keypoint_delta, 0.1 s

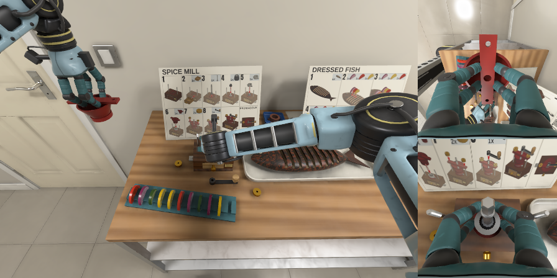R 16 464 426, -2 71 70, 100 -1 3, 12, tips 19 -14 131, 19 14 131, -19 30 130, -19 -30 130. L -320 260 401, 0 100 0, 0 0 100, 16, tips 18 17 131, 19 -16 130, -19 -16 130, -19 16 130. Base. Head 0 46. Camera 553, 0 72 69, 100 0 0

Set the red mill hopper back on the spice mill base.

R500473500496500501505499501t500498500i500502500m500505500r500492501 L500499500500500486500500515t500466481i500547457m501548456r500452456 B500500500
